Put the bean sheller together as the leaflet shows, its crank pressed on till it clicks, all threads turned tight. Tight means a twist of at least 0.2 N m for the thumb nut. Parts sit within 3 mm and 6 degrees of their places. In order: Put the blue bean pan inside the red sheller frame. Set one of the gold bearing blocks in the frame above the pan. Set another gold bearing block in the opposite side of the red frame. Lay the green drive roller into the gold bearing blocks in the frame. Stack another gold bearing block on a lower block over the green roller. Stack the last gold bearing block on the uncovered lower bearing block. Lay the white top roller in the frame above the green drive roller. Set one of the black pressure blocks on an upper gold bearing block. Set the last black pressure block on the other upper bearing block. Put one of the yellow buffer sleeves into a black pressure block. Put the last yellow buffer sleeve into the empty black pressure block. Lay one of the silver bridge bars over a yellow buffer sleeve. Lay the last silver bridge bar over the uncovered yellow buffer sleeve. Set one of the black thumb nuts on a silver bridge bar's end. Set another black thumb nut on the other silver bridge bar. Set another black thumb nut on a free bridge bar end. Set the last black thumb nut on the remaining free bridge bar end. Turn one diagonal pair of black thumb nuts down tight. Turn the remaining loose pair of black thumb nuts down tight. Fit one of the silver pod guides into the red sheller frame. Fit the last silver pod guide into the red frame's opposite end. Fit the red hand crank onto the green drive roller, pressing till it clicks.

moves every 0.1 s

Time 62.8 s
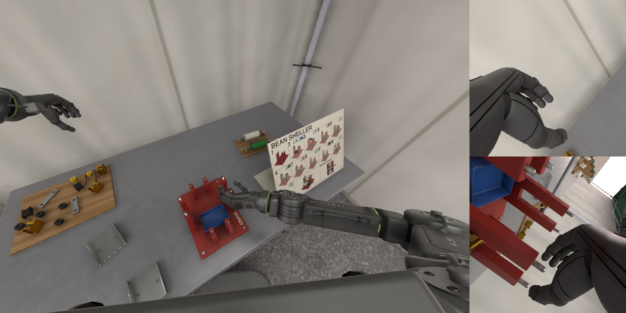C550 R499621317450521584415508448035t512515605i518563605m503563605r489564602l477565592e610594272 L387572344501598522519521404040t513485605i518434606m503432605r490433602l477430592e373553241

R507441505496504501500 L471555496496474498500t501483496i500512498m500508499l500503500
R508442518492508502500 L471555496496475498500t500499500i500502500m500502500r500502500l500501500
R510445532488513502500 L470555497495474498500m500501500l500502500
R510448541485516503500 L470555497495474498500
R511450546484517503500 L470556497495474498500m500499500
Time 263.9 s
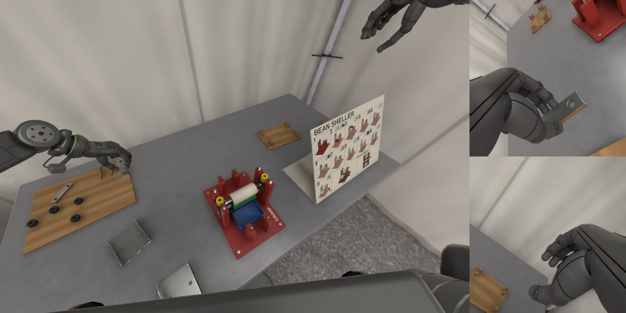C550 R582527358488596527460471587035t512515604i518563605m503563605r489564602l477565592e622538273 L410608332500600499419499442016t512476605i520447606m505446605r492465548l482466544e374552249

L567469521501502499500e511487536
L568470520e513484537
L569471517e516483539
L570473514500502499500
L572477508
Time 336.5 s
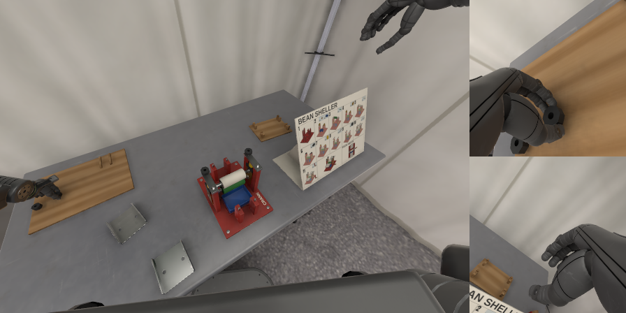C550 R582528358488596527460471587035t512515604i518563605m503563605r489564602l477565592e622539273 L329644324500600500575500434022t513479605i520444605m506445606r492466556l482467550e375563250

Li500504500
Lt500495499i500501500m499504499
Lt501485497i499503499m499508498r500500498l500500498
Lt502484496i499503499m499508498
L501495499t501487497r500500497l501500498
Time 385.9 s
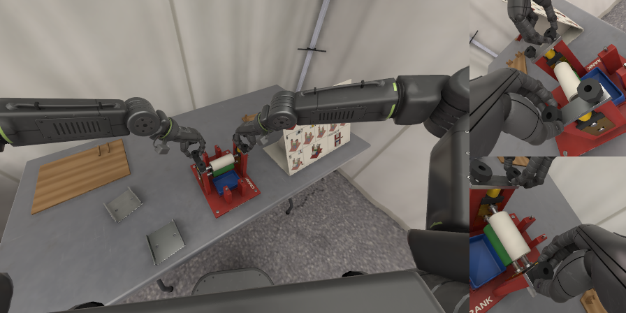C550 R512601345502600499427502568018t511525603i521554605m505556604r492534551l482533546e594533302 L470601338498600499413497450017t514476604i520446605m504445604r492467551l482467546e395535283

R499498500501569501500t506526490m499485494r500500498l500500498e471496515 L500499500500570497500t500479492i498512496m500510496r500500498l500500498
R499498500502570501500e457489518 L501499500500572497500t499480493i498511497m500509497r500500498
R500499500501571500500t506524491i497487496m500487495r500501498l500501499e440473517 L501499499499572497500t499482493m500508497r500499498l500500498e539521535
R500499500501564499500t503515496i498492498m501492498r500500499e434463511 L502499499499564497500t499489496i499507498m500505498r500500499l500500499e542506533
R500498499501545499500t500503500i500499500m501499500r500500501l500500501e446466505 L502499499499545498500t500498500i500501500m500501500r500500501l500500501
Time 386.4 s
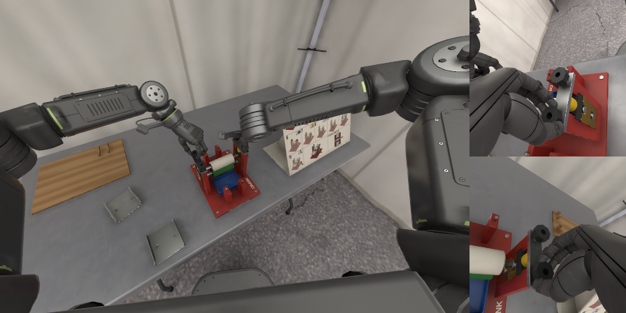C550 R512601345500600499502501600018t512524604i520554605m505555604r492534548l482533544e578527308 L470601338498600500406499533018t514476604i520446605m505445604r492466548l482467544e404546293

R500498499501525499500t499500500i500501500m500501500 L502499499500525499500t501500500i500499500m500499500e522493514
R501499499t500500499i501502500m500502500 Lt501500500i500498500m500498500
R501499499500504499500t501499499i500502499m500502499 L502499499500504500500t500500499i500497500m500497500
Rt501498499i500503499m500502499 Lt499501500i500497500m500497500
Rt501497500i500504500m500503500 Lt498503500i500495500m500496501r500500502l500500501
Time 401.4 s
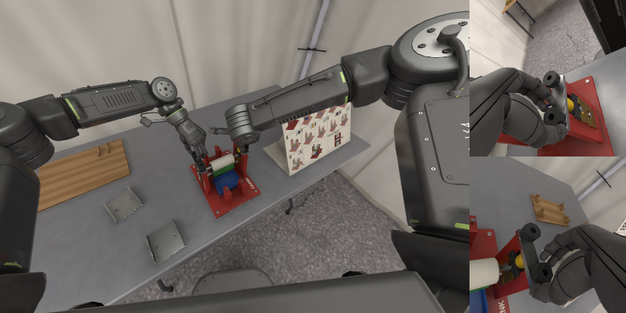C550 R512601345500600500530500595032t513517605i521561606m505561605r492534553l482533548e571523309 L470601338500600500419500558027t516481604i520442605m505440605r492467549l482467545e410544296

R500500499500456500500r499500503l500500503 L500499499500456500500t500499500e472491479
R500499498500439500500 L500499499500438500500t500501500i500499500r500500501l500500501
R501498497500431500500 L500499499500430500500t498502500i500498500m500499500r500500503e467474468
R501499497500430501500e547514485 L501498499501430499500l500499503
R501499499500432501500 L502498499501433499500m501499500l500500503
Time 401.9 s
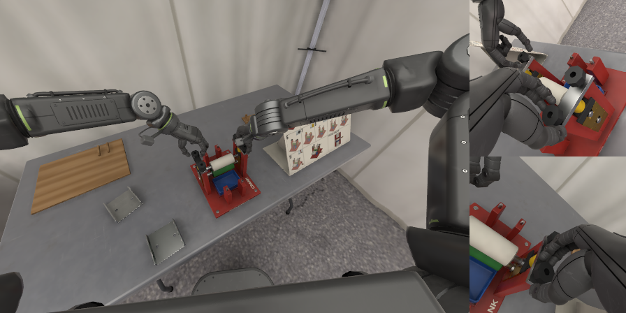C550 R512601345502600499451502587032t513517605i521562606m505561605r491534556l482533550e586524304 L470601338498600500402498479030t514482604i520440605m505440605r492467552l482467547e398537286

R501499500501441502500 L502498499501442498500t499500501i500499501r500500502
R501498502502453502500e517517497 L502498499501453498500t499500501e531432494
R500497502501462502500e516529501 L500498498500461498500l501500501e539438497
R500498501501466502500e514539504 L499498497500466499500t499500500r500499502l501500502e529459499
R500499499500463501500 L500499497499463499500e505496501
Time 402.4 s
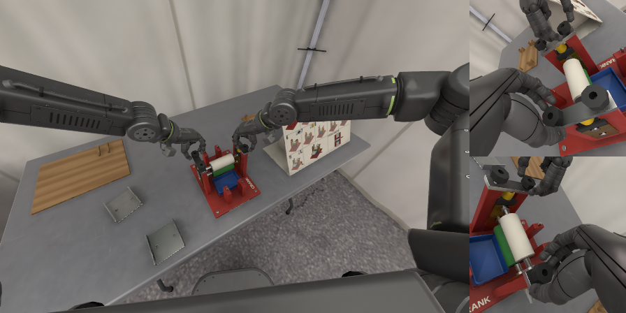C550 R511601345501600500409501542032t513517605i521562606m505561605r491534556l482533550e594532302 L470601338499600499432499427030t513482605i520439606m506439605r492467554l482467549e407514283

R500499499500452501500 L501500498500452500500e484531507
R499500499500441500500t500504500i499495500m500496500 L500499501501440499500t500495500i500506500m500503501e485546515
R499499499500432501500t500505500i499494500m500494500 L498497503503430500500i500507500m500504501
R499499498500434502500t500505500i500494500 L498496503503433499500t500495500m499500500
R500498497500451502500t500505500i500496500m500495500 L499497500502452500500t500499499i499503499m500502499
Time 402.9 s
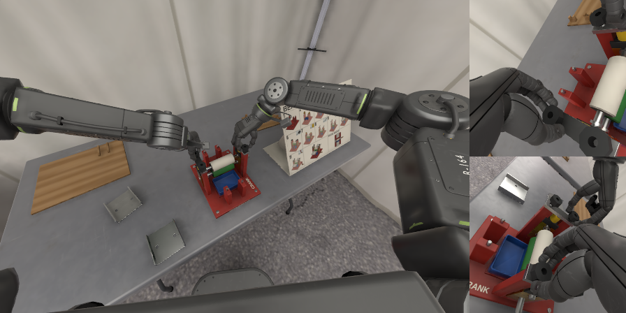C550 R512601345501600500406501465023t513521605i520556606m505556606r491534556l482533550e589547307 L470601338500600499506499400023t512479605i521445606m505441606r492466555l482467550e406524288

R500499497500479502500t500504499i500497499m500498499 L500498499502479500500t501489497i499506498m500505498r500500499l500500499
R500499498500515500500t501515496i499492497m500493497r500500498l501500499e508495496 L500499499501515500500t503478492i498510496m500511496r500500498l500500498
R499499499500544499500t502524491i498488496m499489495l501500498 L500499498500544500500t503476491i498511496m499511496
R500499499500563499500t502520493i499491497m499491496r500500497 L500499498500563500500t502480493i498509497m499507497r500500497l501500498
R499499499501569500500t502521493i498490497m499490496l501500498e525463481 L500499498500570500500t502478492i498510497m500508497l501500498e469509477
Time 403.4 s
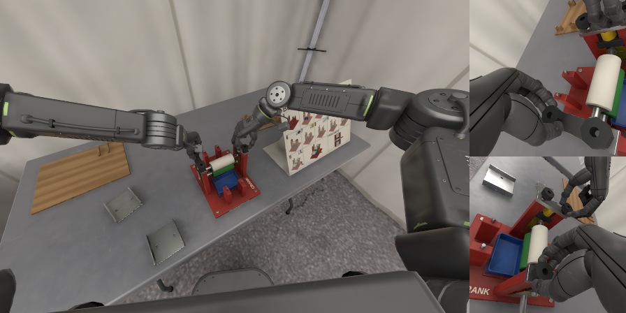C550 R512601345502600500400502498018t513524604i520555605m504555605r491534553l482533548e592545306 L470601338499600499474499404018t513475603i520445605m504444604r492466553l483467548e403526286

R499499499501566502500t502523491i498488496m500489495r500500498l501500498 L499499499500568500500t502476491i498513496m500510496r500500498
R499499498501561502500t503525490i497487496m500488495r500500498e504467490 L500499500501563499500t502475490i498515495m500512495r500500498l500500498e484516492
R500499498500558502500m500489495r500500498l500500498e500487497 L500499501501560498500m500513495r500500498l500500498
R499499499500560502500t502524491r500500498l500500498 L501499501501561498500t502477490r499500498
R499498500501563501500t503522492i498488496m501489496r500500498 L501499500501564497500i499514495m500512495r499500498l500500498
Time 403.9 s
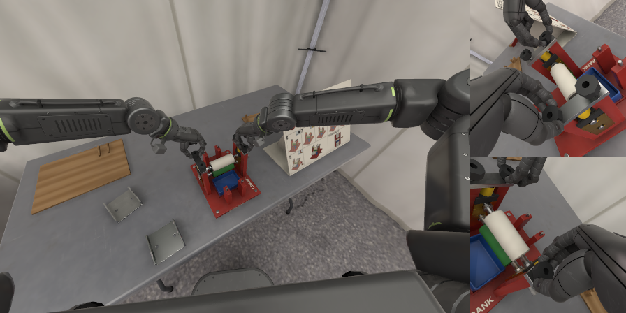C550 R512601345502600499432502573018t512524604i520555605m504555605r492533551l482533545e595535302 L470601338497600499410497457017t514475604i519446605m505445604r492467550l483467545e396534283

R499498500501568501500t503520493m501489496r500500498l500500498e473498515 L501499500500568497500t500477491m500510496
R500499500501571501500t503518493i499489496m501490496r500501498e457490519 L501499499500572497500t500478491i499512496r500499498l500499499
R499499500501573500500t503517494i499490497m500491496l500501499e440473519 L501499499499574497500e539523534
R500499499501566499500t502510497i499494498m500495498e434463513 L502498498499567497500t500486496i499507498m500506498r500499500e542507534
R500498499501546499500t501502500i499500500m500499500r500499501l500500501e446467507 L502498498499547498500t500498500i500501500m500501500r500501501l500501500
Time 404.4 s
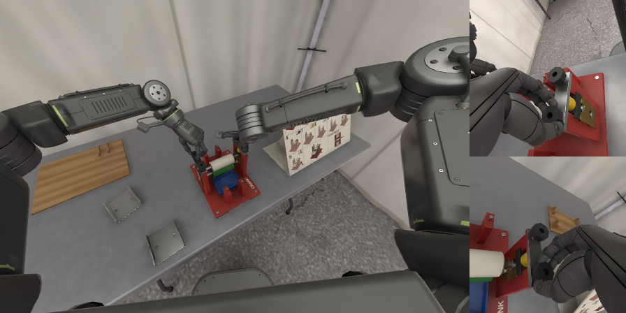C550 R511601345499600499517501598019t510523604i521554605m504555605r492534549l482534544e579529308 L470601338499600499412499547018t513477604i521447605m506445604r492466548l482466544e405546293

R501498499501518499500t501500500i499502500m500501500r500499501 L502498498500518498500t501500500i500499500m500499500r500501501e516492510
R501498499501482499500t501499500i499502500m500502500e507490494 L502499499501482500500t501500500i500498500m500498500
R501499499500454499500t501499500i500503500m500502500 L502499499501453500500t500501500i500497500m500498500
R500499498500437499500t501499500i500503500m500503500e544502485 L501499499500436500500t500501499i500497500m500497500e465481470
R500499498500431500500t501496500i500504500m500504500r500500502l500500501e548510484 L501499499500430499500t500503499i500496500m500497500
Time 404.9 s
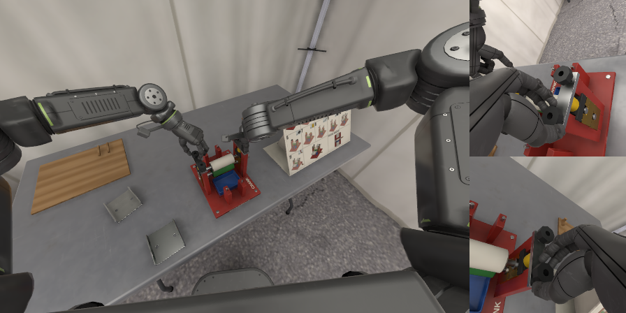C550 R511601345501600499481501598026t511520604i520558605m504559605r492533550l482534545e580524306 L470601338498600500401498513025t513480604i521443605m506442604r492467549l482467544e402541290

R501499498500430500500t501496500r500500503l501499502e544517486 L501498500501429499500
R501499499500434501500m501502500l501498503 L502498500501433498500m499500500r500500501l500500501
R501498501501444502500t501499500 L502497499501444498500t500501500i500498500m500500501r500500502e522432489
R501498502502455503500r500500502l500500501e515519498 L501497498501455498500t500501501m500499501r500499504l500500503e537431495
R500498501501463502500l500500501e513530501 L499498498500463499500t499501501i499499500r500500504e536447498
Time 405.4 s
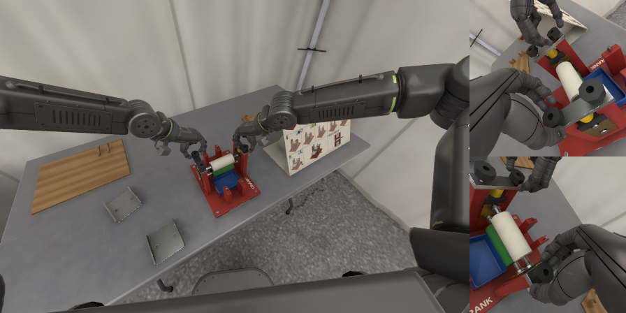C550 R511601345501600500416501555031t513517604i520561605m505561605r492533553l482532548e593529302 L470601338499600500422499437030t513482604i521440605m505440605r492467552l482467546e403520283

R500499500501466502500e512540504 L499499497500466499500r500500502e518476499
R500499499500460501500r500500501l500500501 L501500497499460499500m500499500r500500502l501500501e493514503
R500500499500448500500r500501502l500501502 L501499499501447499500m500501500r500499503l501500503e482540510
R499499499500436500500t500505500i500496500m500495500 L499498502502435499500t500495500i500504500m500505500
R499499498500429501500 L498497503503428500500
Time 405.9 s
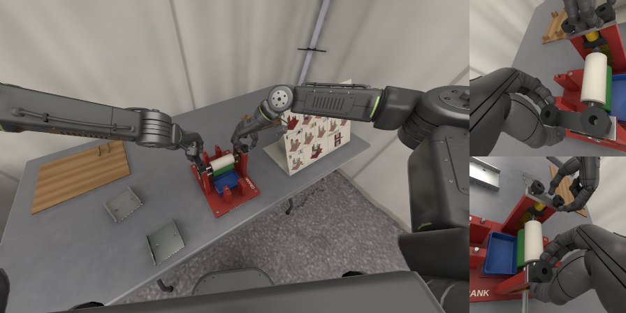C550 R512601346502600500400502493027t513519604i520559605m505559605r492534555l482533550e594544305 L470601338500600498477498403027t513481604i520441605m505441606r492466556l482467549e404521285

R499498498499440502500 L499497502503440500500t500495500i500504500m500499500l500500501
R500499497499460502500t500499500i500496500m500496500 L500497500502461500500t500496500i500504500m500498500
R500499498500494501500t500502500i500500501m500499500 L500498499501494500500t501494499i500502500m500504499r500500499
R499500498501528500500t501512497i499496499m500495498r500500498l500500499e519492490 L500499499500528500500t502483495i499506498m499511497r500500497l500500498
R499500499501553499500t502521493i499492497m499492496l501500498 L500500498500553500500t503475491i499510497m499514495e466514479
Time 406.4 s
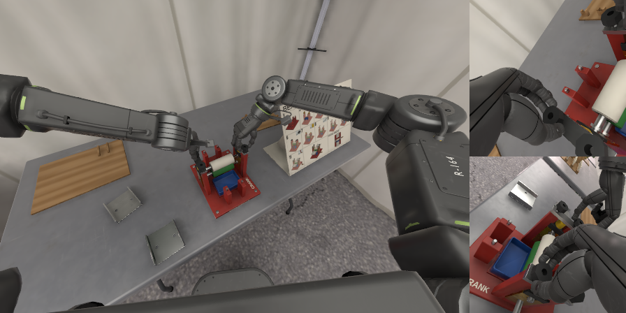C550 R512601345501600500405501468020t512522604i519555605m505555605r492534555l482533550e587549308 L470601338500600500502500400019t513477604i519445605m505445605r492466554l482467549e408524289

R500499499500565500500t501512497i500496498m500496498r500500497 L500500498500566500500t502473489i499511496m499512495l501500498e461517475
R499499499500567501500t503515496i499494498m500494498l501500498 L499500498500568500500t502473489i499511496m500512495r500500498l501500498e467520479
R499498498501563502500t503517495i499492498m500493498r500500498l501500498 L499499499501564499500t502473489i498513496m500515494r500500498
R499499497501559502500t503522492i498490497m499491496r500500498l500500498e503473493 L500499500501560499500r500500498l500500498e485523494
R499499497500558502500t503524491i499489497m499490496r500500498l500500498e498490499 L500499501501559498500t502475490r500500498l500500498
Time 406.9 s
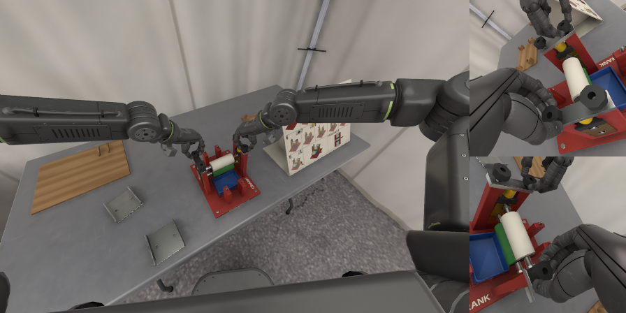C550 R512601345502600500414502552018t511524604i519555605m505554604r492534552l483533546e595536302 L470601338498600499425498434017t513475604i520446605m504445605r492466551l483467546e396530282

R499498498500561502500t504525490i498488496m500489495r500500498l500500498 L500499501501561498500
R499498500501565501500m500488495r500500498 L500499500500565498500t500477491i499511496m500512495r500500498l500499498
R499498500501569501500r500500498l500501498 L501499499500569498500t498480493i499509497m501510496r500500498
R498498500501571500500e452486520 L501499499499572498500t497482494m501509497e531530532
R499499499501573500500t505523491i499488496r500500498e435467518 L501500498499574498500t497484495i499507498m500508497e543516536
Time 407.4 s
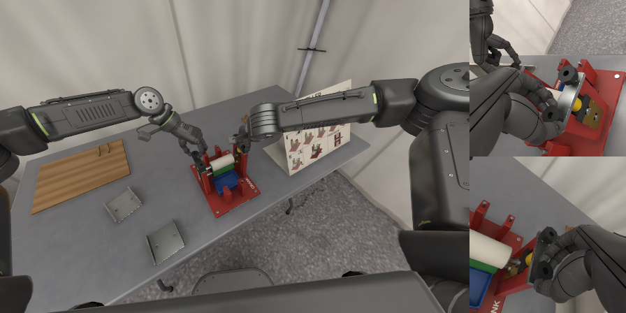C550 R512601345500600498487502599018t511524604i519555605m505554604r492534549l482534544e588536306 L470601338498600500402498518018t514477604i520446605m506445605r492466549l482466544e398545288

R499498499502560499500t503511497i500494499m500494498r500500499e436459511 L502499498499561498500t499492498i499503499m499504499e541502533
R500498500502540499500t501500500i500501500m501500500r500500501l500499501e451467505 L502499498499541498500t501499500i500499500m499500500r500500501
R500498500501520499500t500499500m500501500 Lt502500500m500499500e519494512
Rt501499500i499502500m500502500 Lt501500500i500498500m500498500
Rt501499500i500503500m500502500 Lt500501499i500497500m500498500
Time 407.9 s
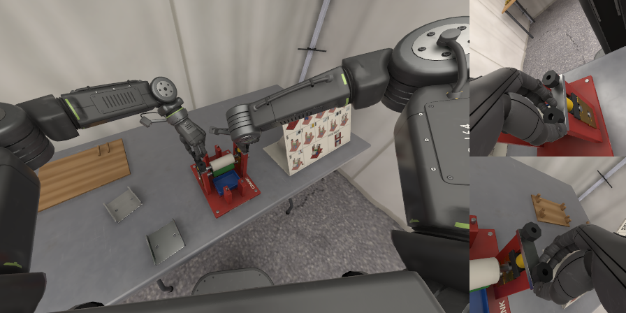C550 R512601345500600500531500595023t509521604i519557605m505556605r492534550l482533545e572524309 L470601338500600500420500560023t515480605i520444605m505444605r492466549l482466544e409545296

Rt502498500i500504500m500503500 Lt500501499i500496500m500496500
Ri500502500 Lt499503499i500496500m500496500r500500502l500501502
Lt498503500l500501504
R500499498500495500500e500495498 L500499499500496500500t497503500
R500499499500475500500e515493493 L500499499500479500500t498500500r500500502
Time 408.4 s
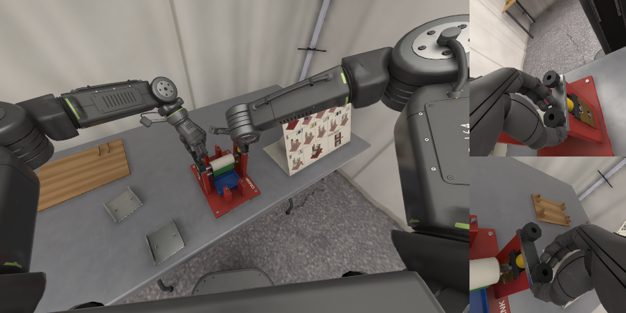C550 R511601345500600500529500596027t511519604i519559605m505559605r492534550l482533545e572524309 L470601337500600500419500558031t513484604i520440605m505440605r492466552l482467547e410544296

R500499499500453500500t500499500r500500501l500500501 L500499499500460500500i500499500m501499500l500500501
R501500498500436500500t501499500i501501500m500501500r500500503 L500499499500445500500l500500502e467488474
R501499497500429500500t501499500l500500501e552512484 L501499499500439500500r499500502
R501499497501430500500m500501500r500500503l500500501e546518486 L501499499500440499500
R501499498501433501500m500501500l500500501 L501499499501444499500l500500501
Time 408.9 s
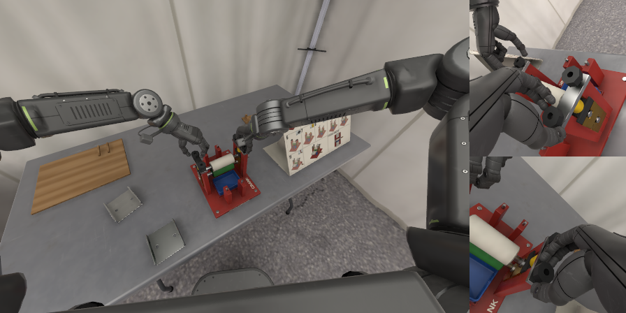C550 R511601345502600499448502585029t512518604i520560605m505560605r492534553l482533546e587525304 L470601338499600499401499489031t513483604i520439605m506439605r491466554l482467549e399539287

R501499500501438502500i500501501r500500502l500500501e523518494 L500498499501448498500r500500502
R500498502501442502500l500500501e520533500 L500498499501451499500e506457489
R500498502501445502500r500500502l500500501e516549505 L500498499500453499500r500500501e515454494
R500499501500445502500l501500501 L501499498500454499500e513470498
R501499499500444502500t501499501l501500503 L502499498500453499500e503496501
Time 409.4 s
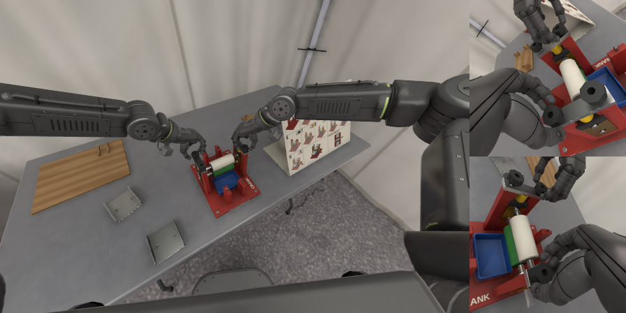C550 R512601346502600500403502523030t512518604i520561606m505561605r492534555l482533548e595538303 L470601338499600499429499430031t513483604i520439605m506439605r491466556l482467550e400523282

R500499498500442502500t501502501i500495500m500498501 L501499499501451499500t500497500i500502500m500503500e497515505
R499499498500437502500t500504501i500493500m500496501l500500502 L500498501502445499500t500496500i500503500m500505500
R499499498500436502500t500505500m500496500 L499497502502445499500
R499499498500451502500t500506500m500495500 L500497502502457499500t500497500i500503500m499500500
R500499498500476501500t500510497i499495498m500496498r500500499 L501498500501479500500t500497501i500503501
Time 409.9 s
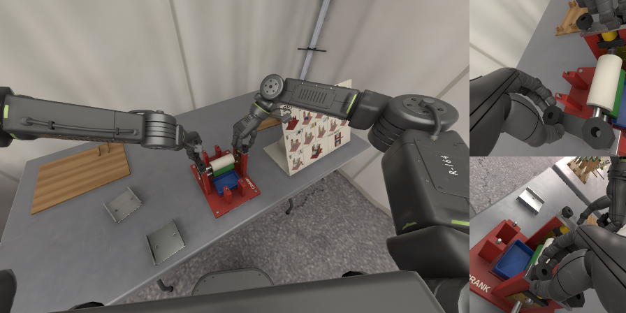C550 R512601345500600500412500452023t514521605i520555606m505556605r492534556l482533550e586550309 L470601338500600499483499401024t513479604i520442605m506442605r491466556l482467550e402528286

R500499499500513500500t501521493i499490496m500492496r500500498l500500498e507496497 L500499499501510500500i500503501m500499500e496500496
R499499499501543499500t502529489i498486495m500489495r500500497 L500500498500537500500t500501500i500501500m500501500
R499499499501562499500t502527489l501500498e535477481 L499500498500553500500t501489497i499504499m500506499r500500499l501500499e480507484
R499499499501569500500t502525490m499490496r500500498l501500498 L499499499500559500500t502476492i498511497m500513496r500500497l501500498
R499499500500568501500t502526489i498487495m499489495r500500498 L500498500501558499500t503470488i498515495m499516494e484521493
